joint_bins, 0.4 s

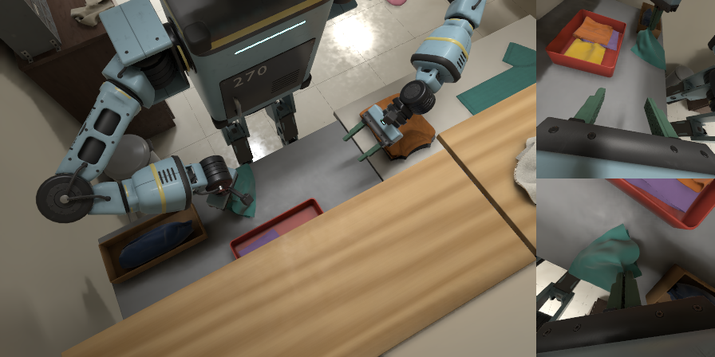R joints 93 58 -119 137 61 -70 42, 249 -238 109, -4 1 -100, 69 -73 -3, 2. L joints 85 68 -107 124 120 -28 -67, 317 153 175, 0 -80 -60, -100 -2 3, 65. Torso joints 500. Base. Camera 610 -234 1045, -35 13 -93, 47 88 -6

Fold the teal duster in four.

145 114 147 127 173 114 119 7 90 143 162 125 191 129 57 151 128 128 128 128
